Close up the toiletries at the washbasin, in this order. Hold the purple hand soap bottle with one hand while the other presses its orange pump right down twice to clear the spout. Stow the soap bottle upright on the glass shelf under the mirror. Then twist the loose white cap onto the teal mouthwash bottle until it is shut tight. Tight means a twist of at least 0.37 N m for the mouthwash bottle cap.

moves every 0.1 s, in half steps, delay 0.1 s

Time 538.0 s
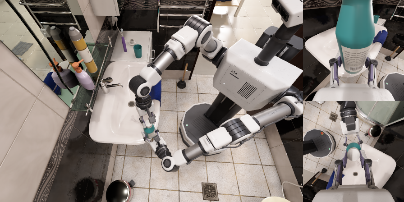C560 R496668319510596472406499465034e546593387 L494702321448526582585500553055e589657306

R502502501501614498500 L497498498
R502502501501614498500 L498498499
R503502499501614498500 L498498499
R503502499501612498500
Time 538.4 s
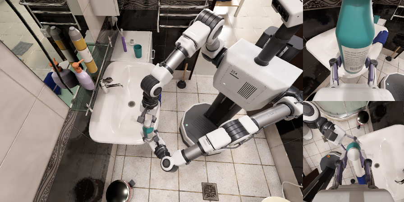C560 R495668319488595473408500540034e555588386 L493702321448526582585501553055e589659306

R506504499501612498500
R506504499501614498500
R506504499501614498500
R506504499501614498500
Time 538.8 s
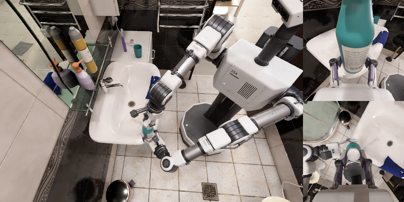C560 R495668319474596486453500588034e562590379 L493702321448525582584501554055e589660306

R504504498501614498500 L502500501
R504504498500614500500
R504504498500614500500
R501504498498614499500
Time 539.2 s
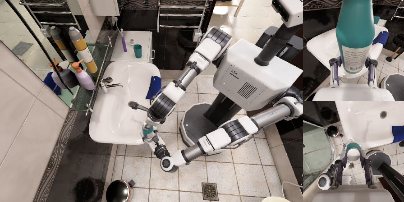C560 R495668318472596511536500593034e560598371 L493702320448525581584501554055e589660306

R500504500499604497500
R500504500499594497500
R502504501500578500500
R502504501500566500500
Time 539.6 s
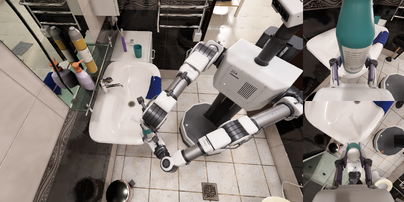C560 R495668318486596526588500547034e550610366 L493702320448525581584500554055e589660306

R502502501500558500500
R501502503500550500500
R501504503499532502500
hold
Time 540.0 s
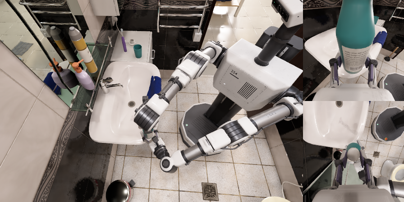C560 R495668317497595530599499510034e544619364 L493702321450525583585499552055e589662306

hold
hold
hold
R503502502500500500500
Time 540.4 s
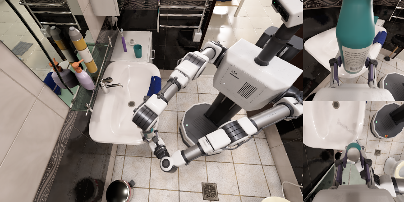C560 R495668318499596530600500505034e543620364 L493702321450525583585499552055e589662306

R503500502
hold
hold
hold
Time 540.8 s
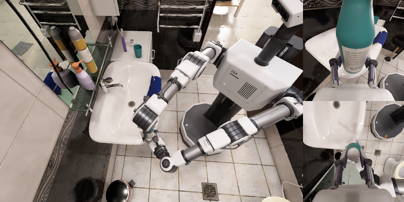C560 R495668318498596530600500507034e544619364 L493702321449525582585500553055e589661306

hold
R503500502500500500500
hold
hold
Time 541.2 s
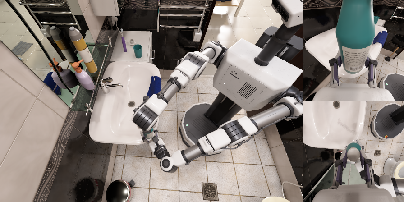C560 R495668318498596530600500507034e544619364 L493702320449525582585500553055e589661306

hold
R503500502500502500525
hold
hold
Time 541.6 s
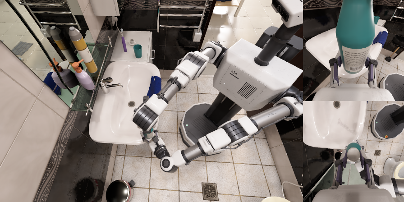C560 R495668317498596529600500507035e544619364 L493702320449525582585500553055e589661306

hold
R503498502
R501490503500504500500
R497482505499502502500
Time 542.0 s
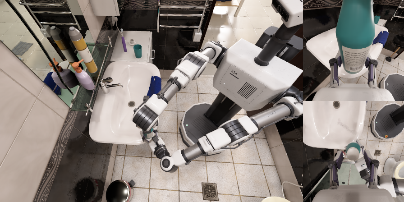C560 R495668317498596530600500507059e544619364 L493702320448526581584500554055e589660306

R491474511500488507500
R483472520503468514507
R473480535509448523500
R466492550513432527511
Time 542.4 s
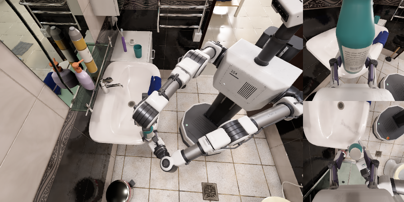C560 R493664318494595529599503511060e545616366 L493702320448526582584500554055e589660306

R463504559514420530500
R463510562513414532504
R464516558510414532500
R467520548505416529505
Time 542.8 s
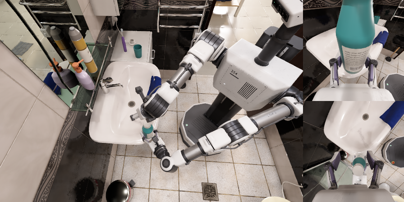C560 R486663328464589527582516555073e557597374 L493702320448526582584500554055e589660306

R472526537498412525500
R480530525494408520504
R489532514491404514500
R500534507491402511500
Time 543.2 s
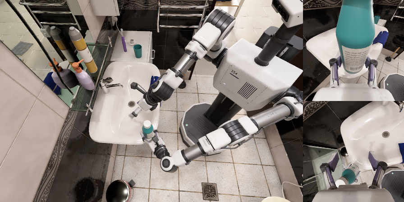C560 R478668337439579495527527592084e562585386 L493702320448526582584500554055e589660306

R510532504492400509500
R519534503492398509500
R522532502491400514500
R525534502488400519500
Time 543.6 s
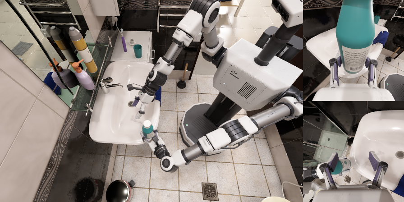C560 R479674337451574453463531588084e548582404 L493702320448526581584500554055e589660306

R526534500487402525500
R525534497485404528500
R524532489480406532500
R523534479476408534500
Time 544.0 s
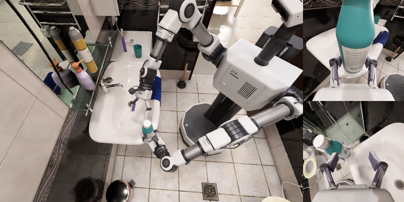C560 R483680337482564425413526543084e530590419 L493702321448526581584500554055e589660306

R527536468473410532500
R533536459471420527500
R538530451474436519500
R540520445481456512500
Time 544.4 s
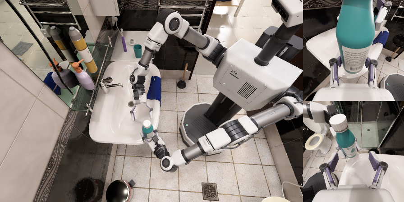C560 R488687331518550415402507483084e519604415 L493702321448526581584500554055e589660306

R537510438490478505500
R530502441494492501500
R522502454
R513500472497500501460
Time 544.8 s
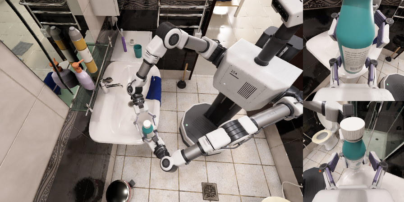C560 R493690321533544416407500464084e519610401 L493702321448526581584500554055e589660306

R507502488500500500460
R505500496500500500460
R503500499500500500460
R504500500500500500490
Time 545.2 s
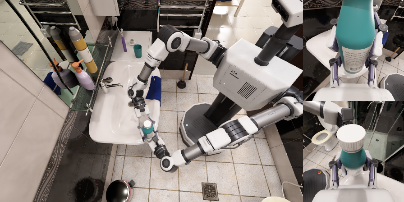C560 R495689316533544416407500463056e520610398 L493702321448526582584500554055e589660306

R504500500500500500490
R504502500500500500490
hold
hold
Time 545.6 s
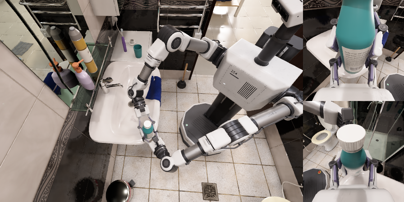C560 R495689316533544416407499463056e521610397 L493702320448526581584500554055e589660306

hold
R504500500
hold
hold
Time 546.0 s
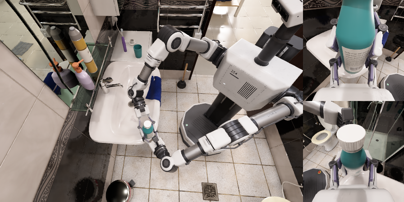C560 R495689316533544416407499463056e520610397 L493702320448526581584500554055e589660306

L502500501500500500531
hold
L503500502
hold
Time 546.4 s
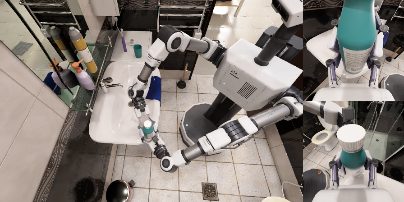C560 R496690316533544416407500463056e521610397 L493702320448526581584500554076e589661306

L504500500
L508500495
R498502506498506499500 L515500484
R490506520497516501500 L528500463
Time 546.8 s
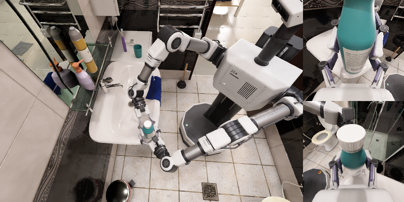C560 R496690316533544416407500463056e521610397 L493702320448526581584500554086e589660306

R481514542497530501500 L542500441
R470524573497550501500 L550500428
R465532601500562500500 L550500428
R465534620503568499500 L540500445
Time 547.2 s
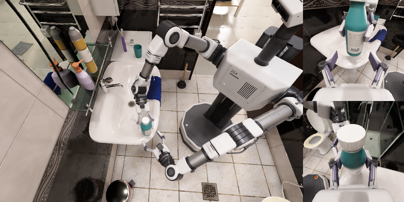C560 R491692323516542410402499482056e518608406 L499702310448526581584500554086e592656300

R468530622503564499500 L529500466
R470524618503562499500 L515500484
R470516616501562498500
R466506614501562498500
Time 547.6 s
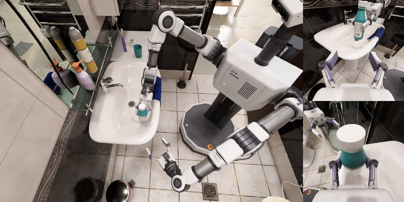C560 R485698346477542412403499525056e514607430 L505701302448526581584500554086e594655295

R463498619501566498500
R457492624500570500500
R454490629502572501500
R452486636503576499500
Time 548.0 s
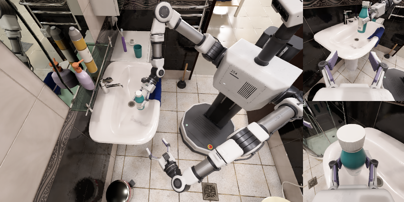C560 R478698366447542426419501558056e513612454 L505702301448526581584500554086e594656295

R453486638504578498500
R454484641504580498500
R454484641503578499500
R455484639502578501500
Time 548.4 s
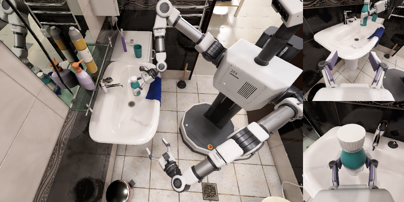C560 R468696396417544466462500592056e515621474 L505701302448526582584500554086e594656295

R454488641501578503500
R450490639501578503500
R449496638501576503500
R447504637502576501500
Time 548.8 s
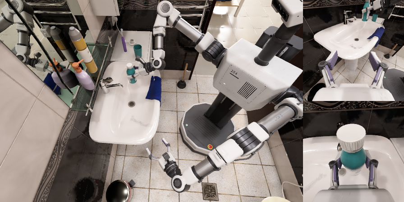C560 R459694422411545509510500599056e517627482 L505702302448526581584500554086e594656295

R446514634502574501500
R446520631504570500500
R444526626504566500500
R445530621502562501500
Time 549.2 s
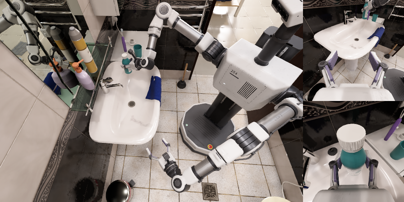C560 R448698448426545550555499583056e515628479 L505702302448526581584500554086e594656295

R442532607501556503500
R443530580500542504500
R446526549500526504500
R460524522
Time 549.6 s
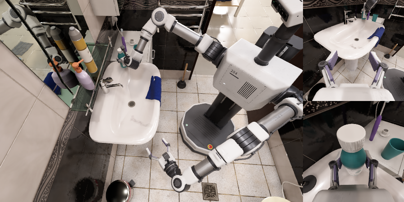C560 R436705469449545574582498558056e509629468 L505702302448526581584500554086e594655295

R474520507
R488514500
R498508499499500502500
hold
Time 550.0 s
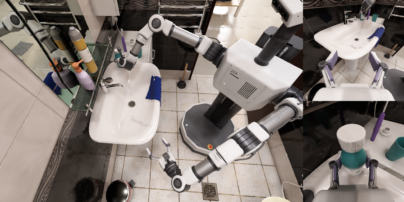C560 R430709472452544576584499554056e505631460 L505701302448526581584500554086e594655295

R497510501
hold
hold
L499502502
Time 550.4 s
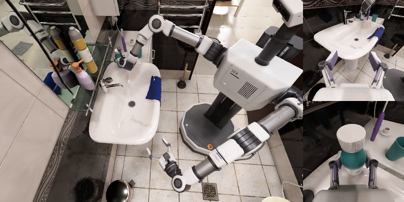C560 R431709472452544576585499553056e505631459 L505701302448526581584500554086e594656295

hold
L499502502
L497504501
hold
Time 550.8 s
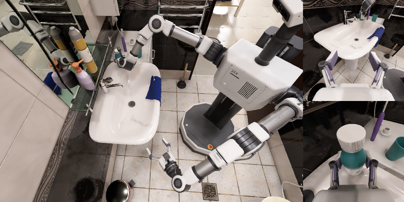C560 R431709472452544576585499553056e505631459 L505701302448526581584500554086e594656295

hold
hold
R496502500
R493496500
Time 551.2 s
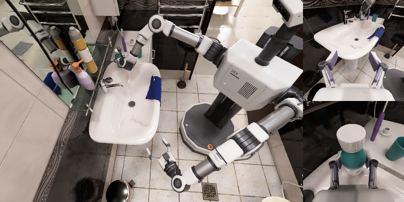C560 R430709472452544576585499553056e505631459 L505702302448526581584500554086e594657295

R482496498
R477496495
R483500494
R493504496
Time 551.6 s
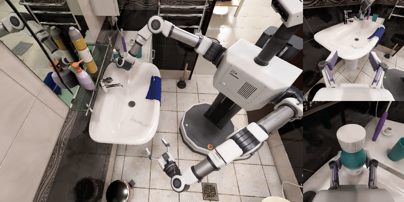C560 R428709471453545576585499553056e504631457 L504702302448526581584500554086e594657295

R502506501 L504500500
hold
hold
R502502501500500500500
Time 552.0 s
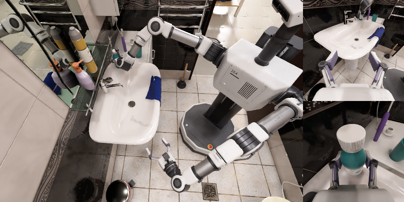C560 R426709471452544576585500553056e504632455 L505702302448526581584500554086e594656295

hold
hold
hold
R503500499
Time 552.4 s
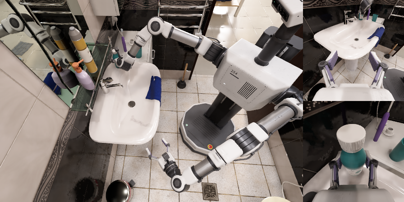C560 R426709471452544576585500553056e504632456 L504702302448526581584500554086e594657295

hold
hold
hold
R502500501500500500530
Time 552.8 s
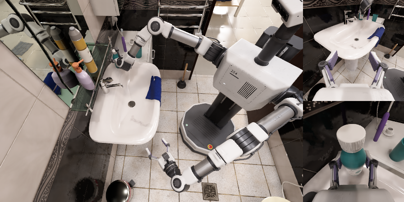C560 R426709471452544576585500553056e504632455 L504702302448526581584500554086e594657295

hold
hold
hold
hold
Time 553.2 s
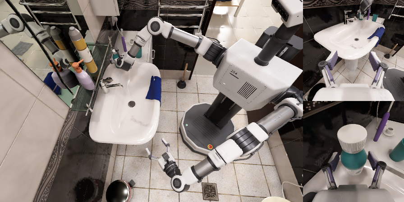C560 R426709471452544576585500553086e504632455 L504702302448526581584500554086e594657295

R506500499
R507502497
R513502482
R525498464
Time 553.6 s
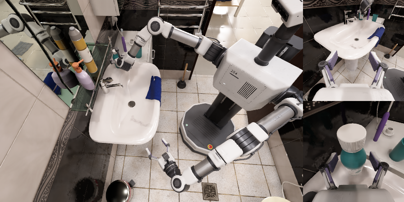C560 R426709471452544576585500553086e504632455 L504702302448526581584500554086e594656295

R540490445
R555486431
R570478438
R582470457
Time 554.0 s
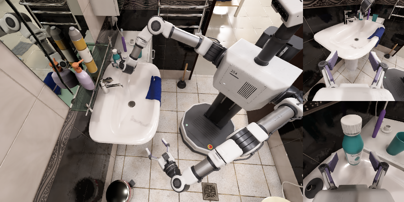C560 R431708463452544576584500554086e504627451 L504702302448526581584500554086e594657295

R578468478
R562472492
R537484497
hold
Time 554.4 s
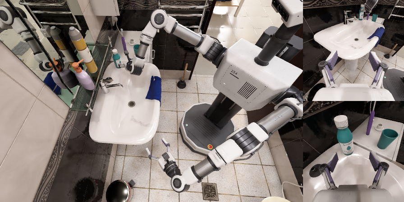C560 R447702455451544575584500554086e508620454 L504702302448526582584500554086e594657295

R506500502
hold
hold
hold
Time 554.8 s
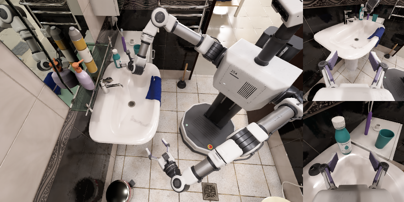C560 R449701454452544576584500554086e509620455 L504702302448526581584500554086e594657295

hold
R503498499
hold
hold
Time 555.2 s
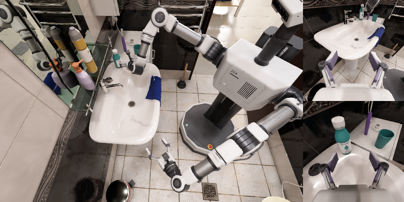C560 R449701455452544576585500553086e509620455 L504702302448526581584500554086e594657295

hold
R503500499
hold
hold
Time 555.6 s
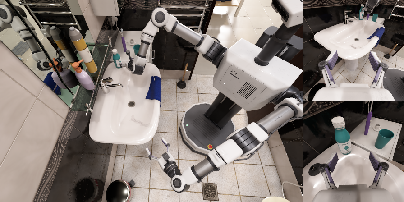C560 R449701454452544576585500553086e509620455 L504702302448526581584500554086e594657295

hold
hold
hold
hold
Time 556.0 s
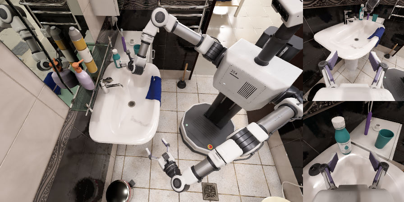C560 R449701454452544576585500553086e509620455 L504702302448526581584500554086e594657295

hold
hold
hold
hold
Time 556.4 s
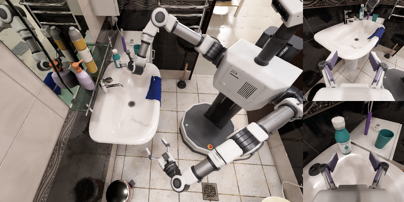C560 R449701454452544576585500553086e509620455 L504702302448526581584500554086e594657295

hold
hold
hold
hold
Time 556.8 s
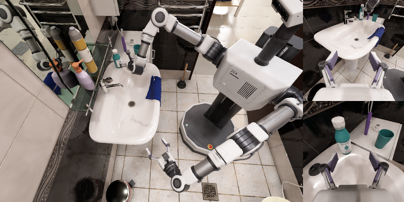C560 R449701454452544576585500553086e509620455 L504702302448526581584500554086e594657295

done
